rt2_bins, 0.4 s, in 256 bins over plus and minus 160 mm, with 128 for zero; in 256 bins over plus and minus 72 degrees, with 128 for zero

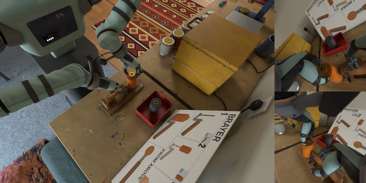R 436 42 101, -27 46 -84, 92 38 -9, 39, tips 13 13 105, 18 65 105, 4 66 105. L 457 129 118, -1 -1 -100, -85 -53 2, 34, tips 13 -16 104, 18 -63 105, 3 -63 105. Base. Camera 735 -135 644, -32 36 -88, 70 71 4

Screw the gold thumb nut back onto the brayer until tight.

0 128 127 128 128 128 128 131 128 128 128 128 128 128 128 128 128 127 127 128 128 127 191 183 128 122 128 127 130 128 128 134 128 128 128 128
